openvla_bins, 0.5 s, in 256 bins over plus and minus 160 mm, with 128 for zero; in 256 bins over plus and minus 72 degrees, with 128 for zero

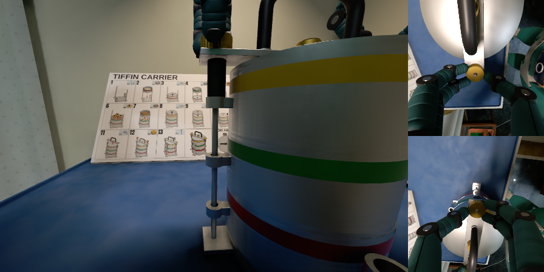R 180 -92 144, 1 98 19, 24 18 -95, 20, tips 0 -19 145, 12 20 147, -12 16 146. L 8 -89 128, 0 98 20, -3 20 -98, 20, tips 0 20 145, 12 -20 147, -12 -15 146. Base. Head 16 11. Camera 153, 0 -98 -18

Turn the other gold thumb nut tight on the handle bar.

128 128 128 128 128 128 66 128 123 128 128 131 128 128 133 128 128 128 128 128 128 128 65 128 131 128 128 125 128 128 122 129 128 128 128 128 128
